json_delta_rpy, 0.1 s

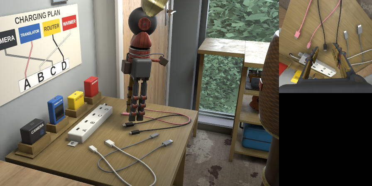R 607 264 54, 9 6 -99, -58 82 0, 51. Base. Camera 378 1036 457, 24 -89 -39, -96 -26 1

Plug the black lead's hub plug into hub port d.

{"arm": {"position": {"x": -0.4, "y": -0.4, "z": -2.0}, "grip": 0.19}}
